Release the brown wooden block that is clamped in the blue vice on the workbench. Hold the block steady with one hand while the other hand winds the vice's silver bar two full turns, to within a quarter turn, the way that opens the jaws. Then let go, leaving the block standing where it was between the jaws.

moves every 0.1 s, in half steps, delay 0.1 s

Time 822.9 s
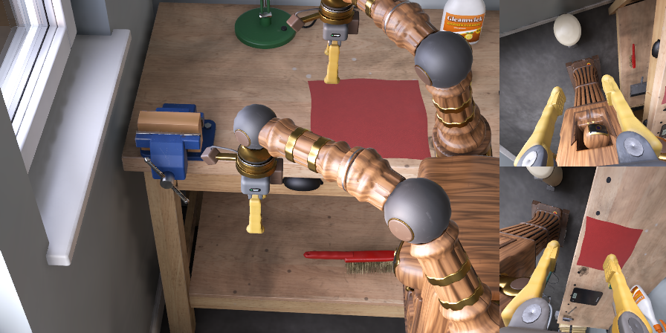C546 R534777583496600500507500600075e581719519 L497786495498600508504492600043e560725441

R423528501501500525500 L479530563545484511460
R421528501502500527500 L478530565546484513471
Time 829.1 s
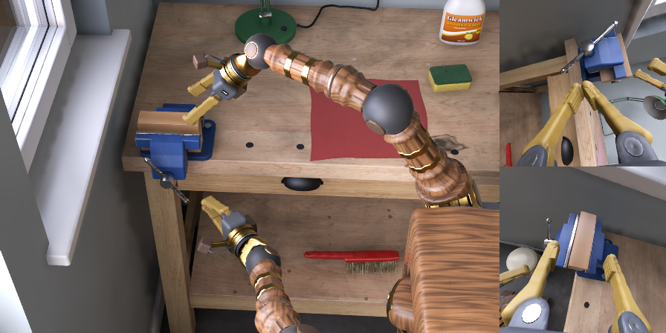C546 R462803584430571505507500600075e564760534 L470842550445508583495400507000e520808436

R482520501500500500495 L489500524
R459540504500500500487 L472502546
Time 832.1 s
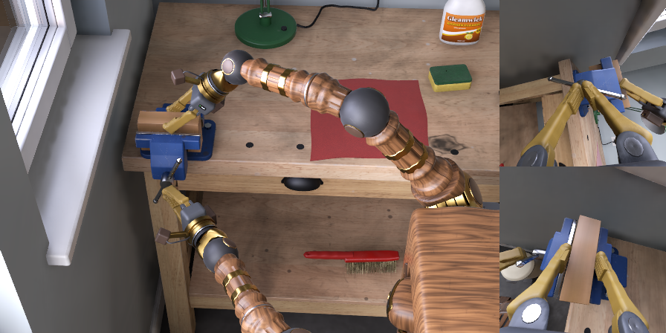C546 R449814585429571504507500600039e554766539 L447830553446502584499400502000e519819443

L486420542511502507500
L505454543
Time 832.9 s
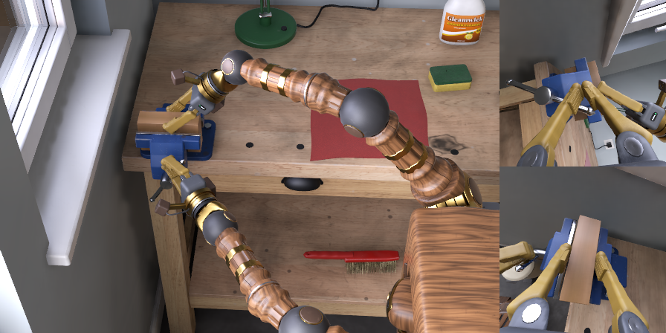C546 R449814585429571504507500600039e554766539 L451823561445497584502400498000e522815450

L582588502489500491500
L564608505486502490500
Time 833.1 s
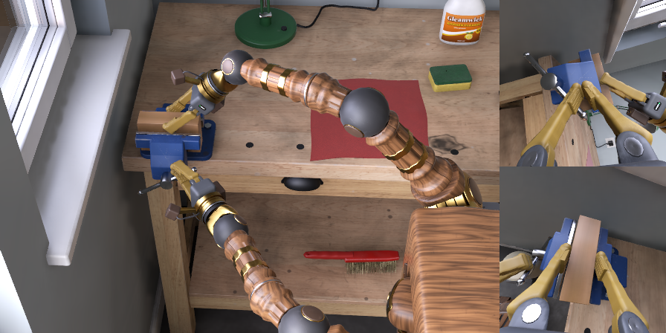C546 R449814585429571504506500600039e554766539 L456828561444500583501400501000e522812449

L542614508486504490500
L508600506489502491500
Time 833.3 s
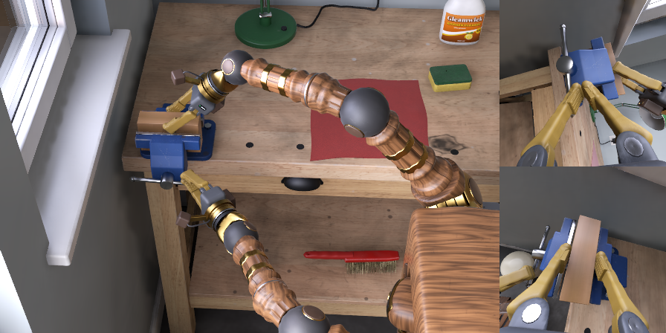C546 R449814585429571504507501600039e554766539 L459837561445504583498400504000e522813448

L485584505489502493500
L466560506492502494500
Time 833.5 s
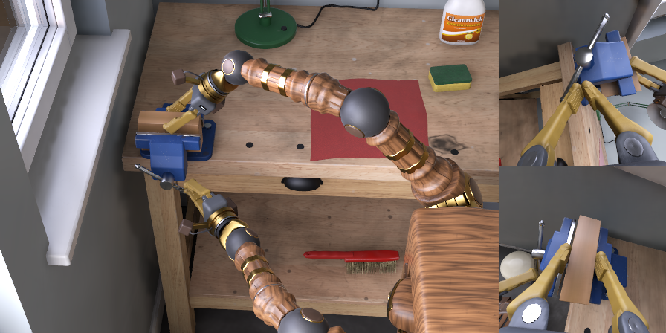C546 R450814585429571504507500600039e554766539 L458844561445508583496400507000e522817449

L455536503
L452516500498504499500
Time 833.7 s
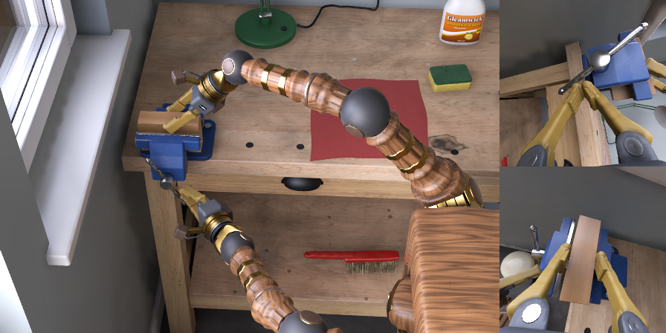C546 R450814585429571504507500600039e554766539 L454847562446510583495400509000e522822451

L448496495500502500500
L461492483
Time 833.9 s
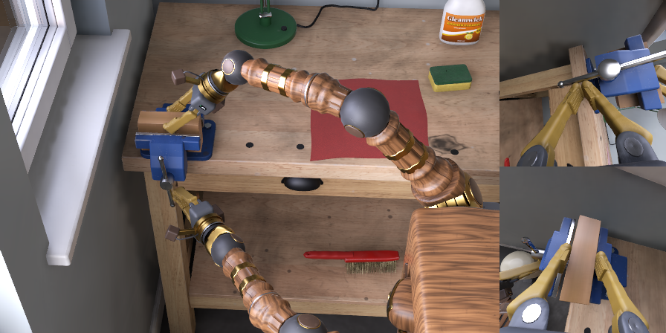C546 R450814585429571504507500600039e554766539 L450848563447510584495401509000e522828453

L484492467
L508498451
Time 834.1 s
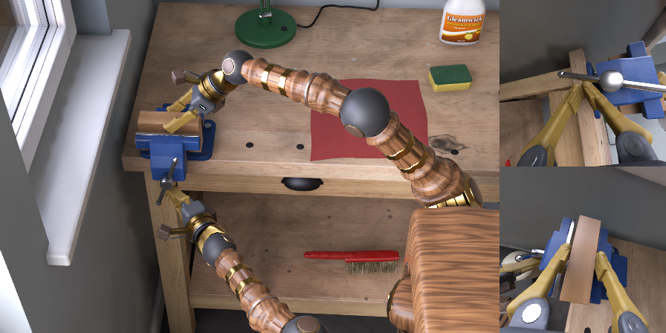C546 R450814585429571504507501600039e554766539 L447848562447510584495401509000e523831454

L530500447500498500500
L537478451502498501500
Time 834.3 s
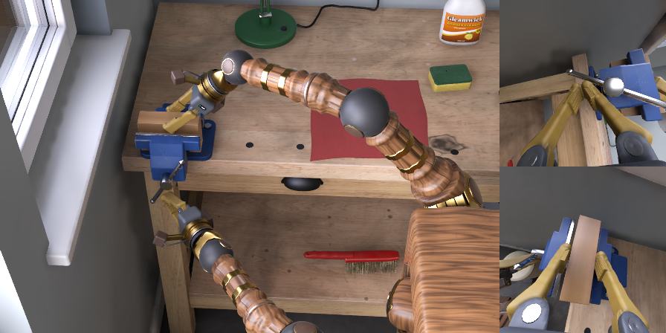C546 R449814585429571504507500600039e554766539 L447849557446510584495401509000e520828449

L531434457507500504500
L513390469512500507500
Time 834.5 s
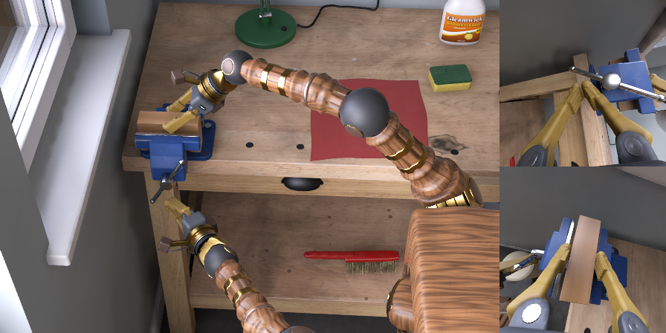C546 R449814585429571504507500600039e554766539 L449847553446509583495400508000e519823443

L492360488516502510500
L480360510516502512500
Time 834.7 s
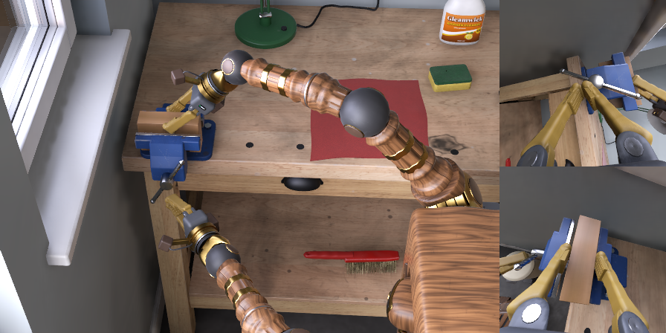C546 R449814585429571504507500600039e554766539 L449837552446505584497400504000e518819441

L480386529514502510500
L484412543511502509500
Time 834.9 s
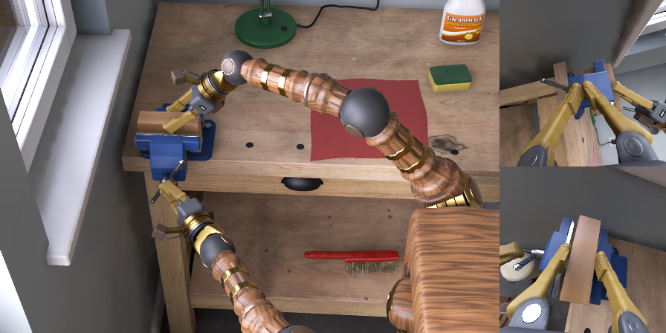C546 R449814585429571504507500600039e554766539 L446827554446500584501400500000e519819444

L500448542
L519474536
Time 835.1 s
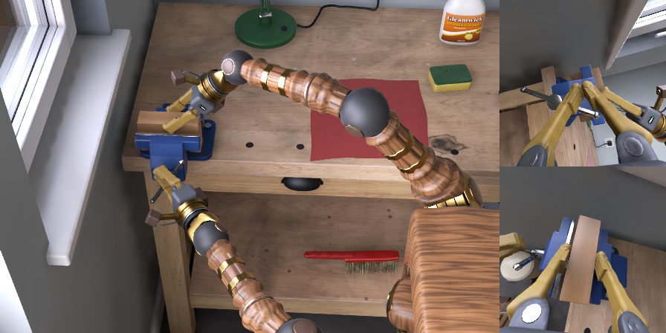C546 R449814585429571504507500600039e554766539 L444821558447497585503400498000e521823451

L546490526
L563502516500498500500
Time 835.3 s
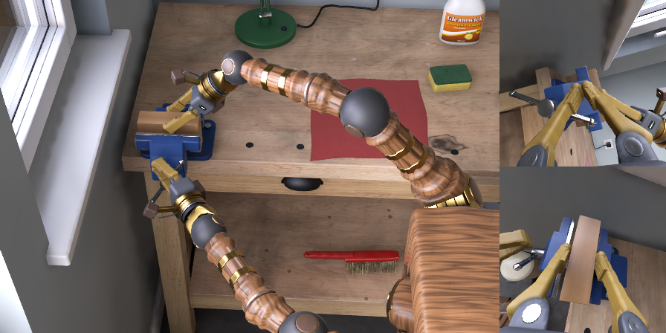C546 R449814585429571504507500600039e554766539 L445821561447497585502400498000e523823454

L573512505498498499500
L572524497495498497500
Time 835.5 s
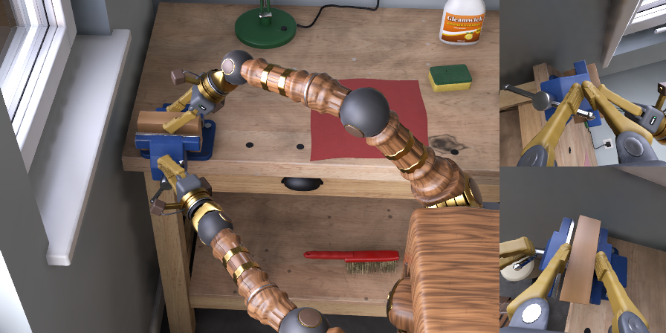C546 R449814585429571504507500600039e554766539 L448822561446496584503400498000e523818452

L577546498494500494500
L580578501489500493500
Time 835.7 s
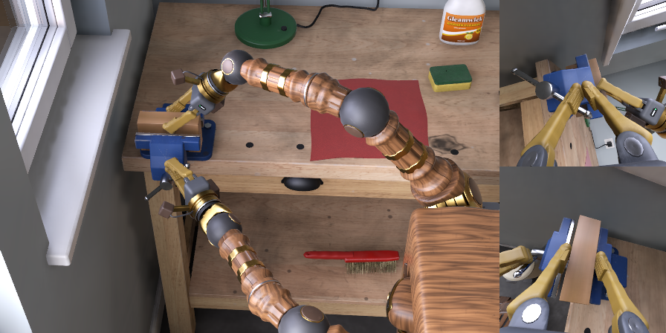C546 R449814585429571504506500600039e554766539 L453824561445498583502400499000e522813449

L570602504486502490500
L548614506486502490500
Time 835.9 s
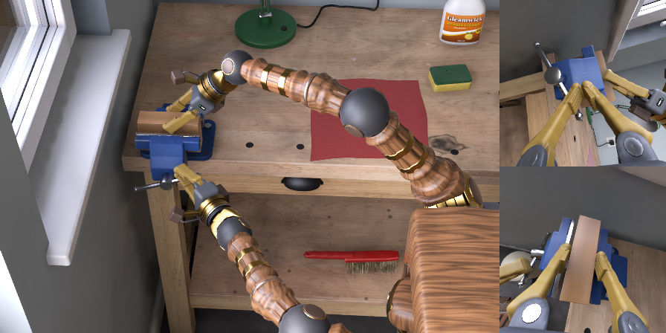C546 R449814585429571504506500600039e554766539 L457831560444502583500400502000e523811448

L519608507486502490500
L491590505489502493500
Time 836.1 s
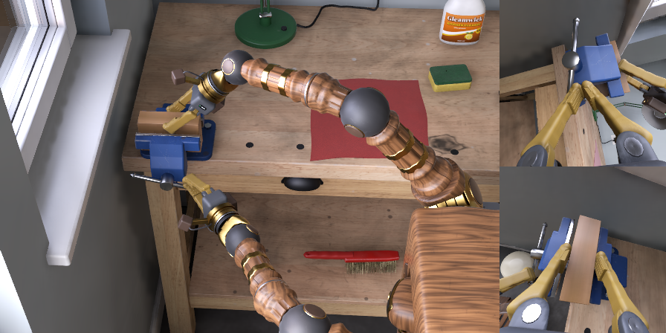C546 R450814585429571504507500600039e554766539 L459839560445506583497400505000e522813449

L473568506492504494500
L457542505
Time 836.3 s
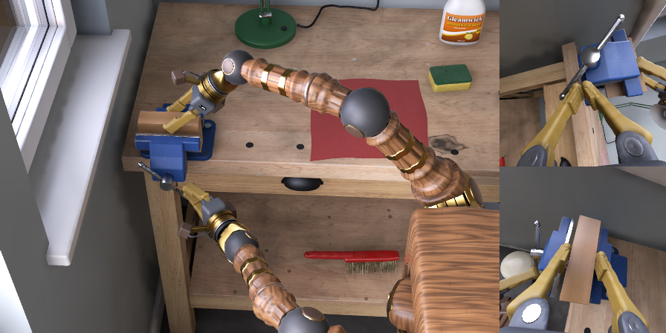C546 R450814585429571504507500600039e554766539 L457845561445509583496400508000e522817450

L453520502
L449502497500502500500
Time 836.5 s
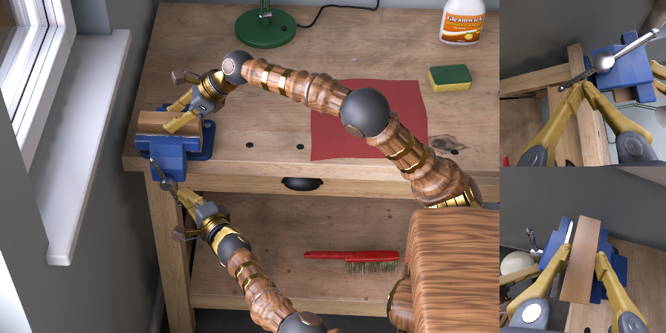C546 R450814585429571504507500600039e554766539 L453848561446510584495400509000e522823451

L453496489
L466498485
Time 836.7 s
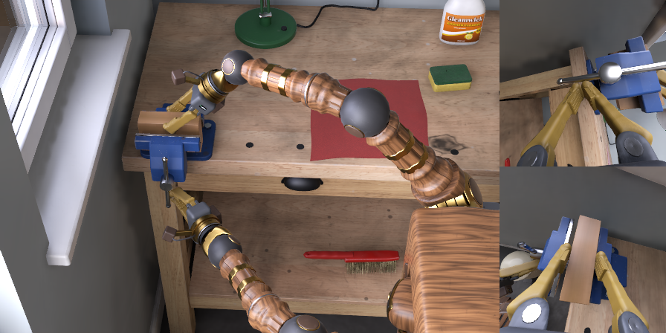C546 R450814585429571504507500600039e554766539 L449848562448510585495400509000e522829453

L480500481500498500500
hold
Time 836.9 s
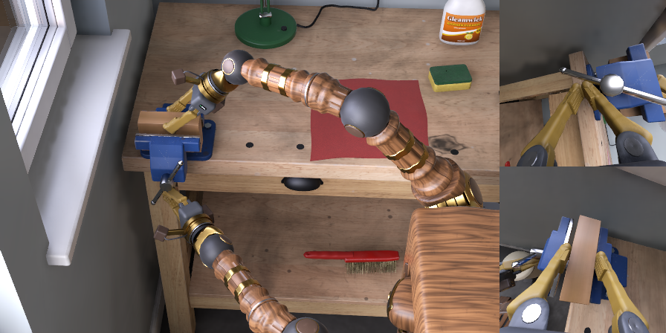C546 R450814585429571504507501600039e554766539 L445848561447510584495400509000e523834455

hold
L519490492
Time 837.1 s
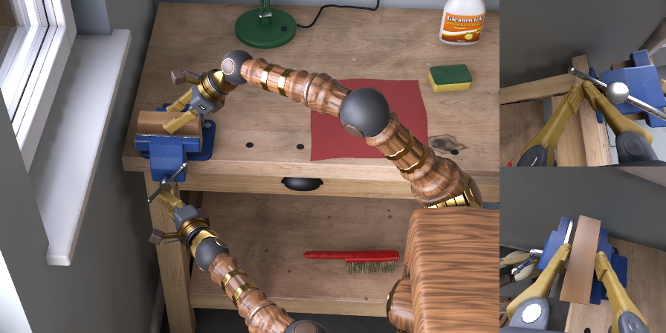C546 R449814585429571504507500600039e554766539 L444849561447510584495401509000e523835456

hold
hold
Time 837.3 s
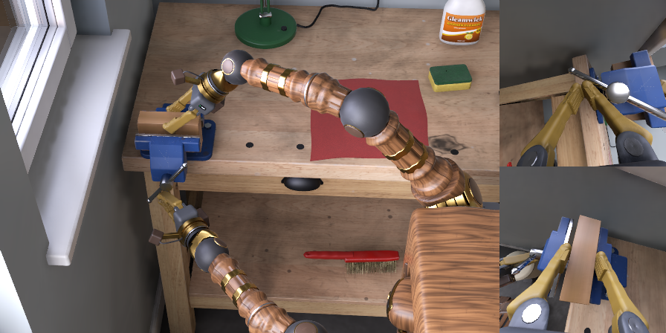C546 R449814585429571504507500600039e554766539 L444849561447510584495401509000e524835456

hold
hold
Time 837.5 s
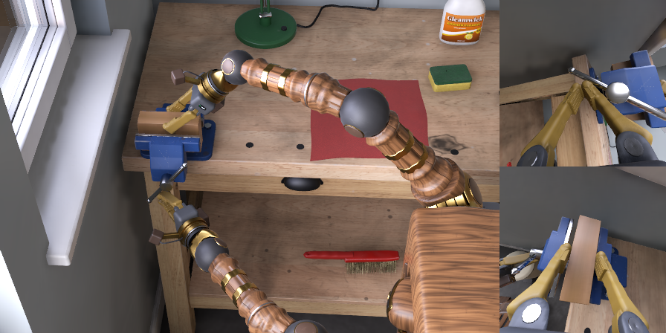C546 R449814585429571504507500600039e554766539 L444849561447510584495401509000e524835456

hold
L520490492
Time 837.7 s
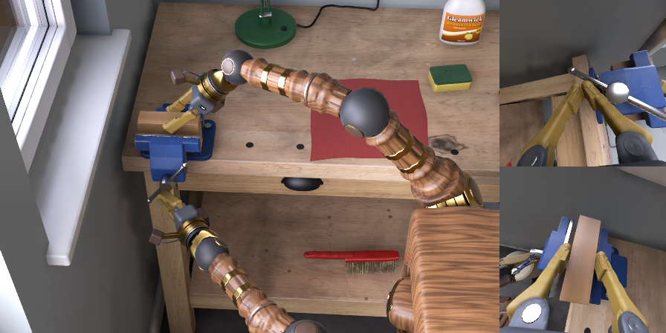C546 R449814585429571504507500600039e554766539 L444849561447510584495401509000e524835456

hold
hold
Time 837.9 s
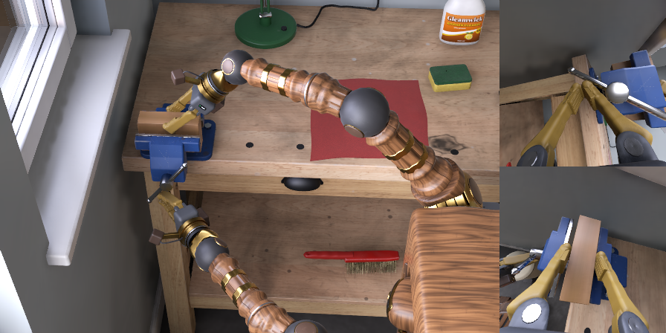C546 R449814585429571504507500600039e554766539 L444849561447510584495400509000e523835456

L520490492
hold
